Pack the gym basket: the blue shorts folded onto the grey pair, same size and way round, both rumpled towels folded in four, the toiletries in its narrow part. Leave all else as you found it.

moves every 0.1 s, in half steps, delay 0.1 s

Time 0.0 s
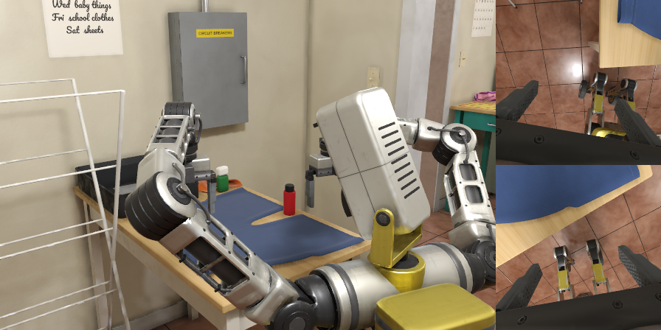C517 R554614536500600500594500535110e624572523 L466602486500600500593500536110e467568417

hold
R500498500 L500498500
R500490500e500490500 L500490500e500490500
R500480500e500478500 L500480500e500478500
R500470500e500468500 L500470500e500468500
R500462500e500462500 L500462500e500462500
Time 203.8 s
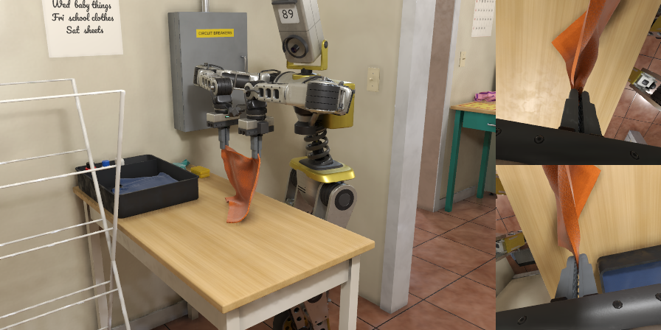C517 R478605655500600500421500439004e457549725 L506604619500600500579500561003e550548562

R474442470 L474440470
R474440470 L474440470
R476444472 L476444472
R486466484 L486466484
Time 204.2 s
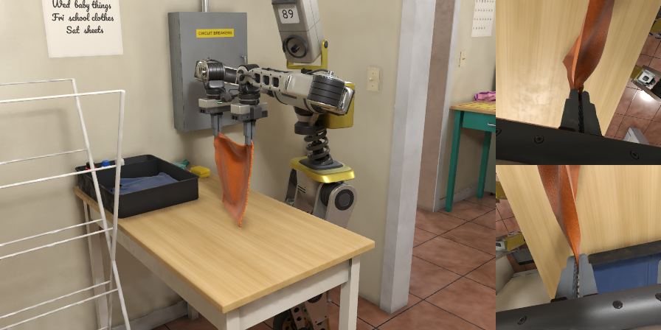C517 R472592649500600500421500439004e459544720 L501591612500600501579500561003e552544562

L495490495
hold
R500500500500502500500
hold
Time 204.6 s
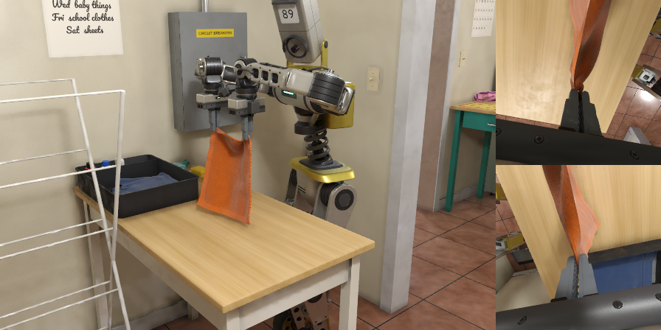C517 R471589647500600500421500439004e460542718 L500588611500600500579500561003e552543562

hold
hold
hold
hold
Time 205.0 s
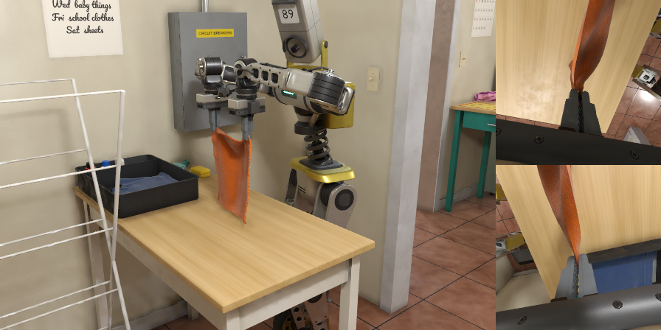C517 R471589647500600500421500439004e460542718 L500588611500600500579500561003e552543562

hold
hold
hold
hold
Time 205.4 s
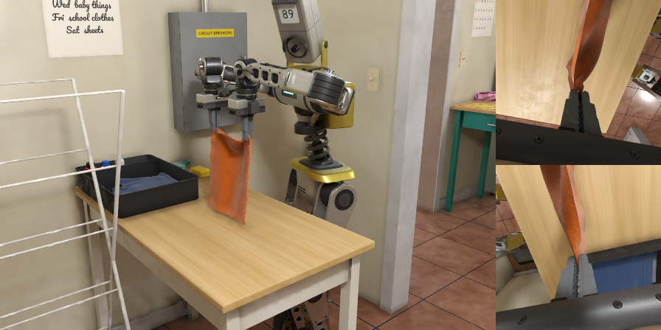C517 R472589647500600500421500439004e460542718 L500588611500600500579500561003e552543562

hold
hold
hold
hold
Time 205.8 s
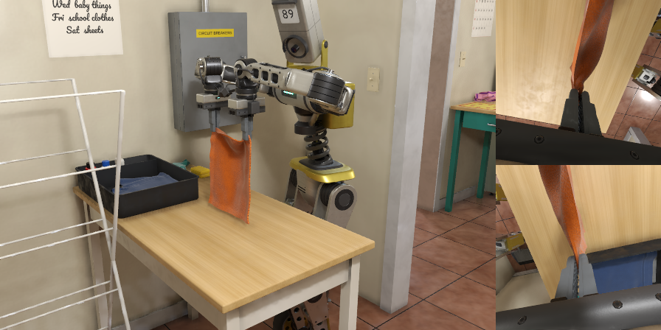C517 R472589647500600500421500439004e460542718 L500588611500600500579500561003e552543562

hold
hold
hold
hold
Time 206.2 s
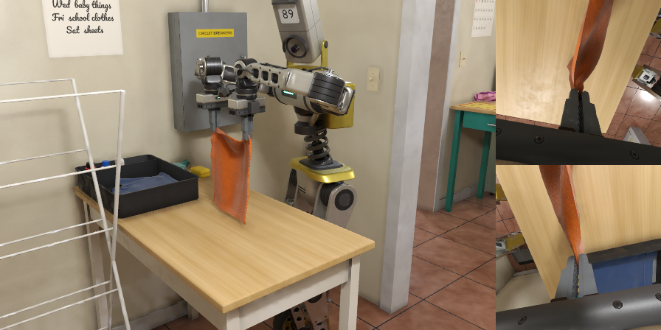C517 R471589647500600500421500439004e460542718 L500588611500600500579500561003e552543562

hold
hold
hold
hold
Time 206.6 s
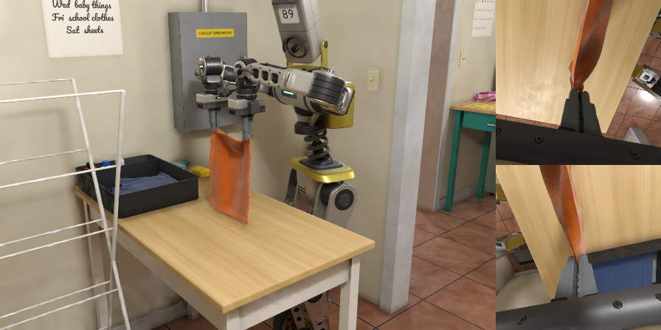C517 R471589647500600500421500439004e460542718 L500588611500600500579500561003e552543562

hold
hold
hold
hold
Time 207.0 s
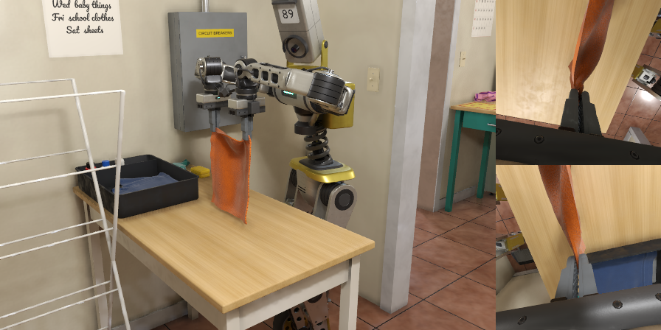C517 R471589647500600500421500439004e460542718 L500588611500600500579500561003e552543562

hold
hold
hold
hold
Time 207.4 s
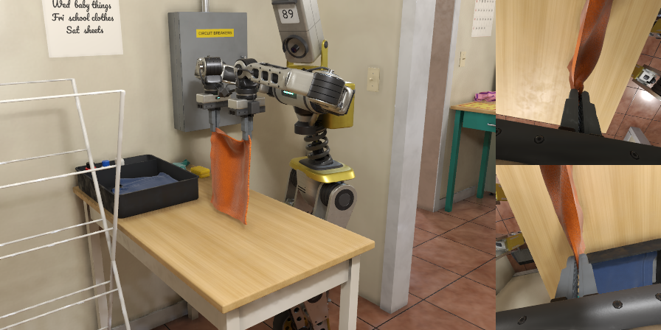C517 R471589647500600500421500439004e460542718 L500588611500600500579500561003e552543562

hold
hold
hold
hold
